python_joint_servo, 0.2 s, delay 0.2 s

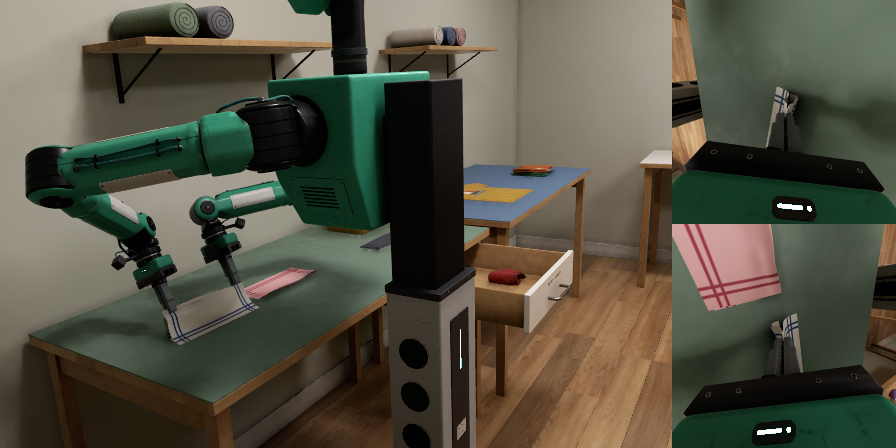R joints 58 17 -81 84 83 -97 -24, 484 -18 874, -43 0 -90, -90 0 43, 2. L joints 83 37 -116 95 104 -75 -38, 481 207 873, -44 0 -90, 90 0 -44, 2. Torso joints 737. Base. Camera -652 1056 1387, 57 -79 -24, -82 -58 -6
right.servo_j([1.021, 0.293, -1.408, 1.470, 1.452, -1.694, -0.414])
right.gripper.move(0.002)
left.servo_j([1.444, 0.650, -2.018, 1.652, 1.812, -1.312, -0.660])
left.gripper.move(0.002)
torso.move(0.737)
base.move(0.000, 0.000, 0.000)

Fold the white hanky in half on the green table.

right.servo_j([1.022, 0.189, -1.407, 1.149, 1.464, -1.695, -0.616])
right.gripper.move(0.000)
left.servo_j([1.353, 0.528, -1.985, 1.346, 1.877, -1.382, -0.835])
left.gripper.move(0.000)
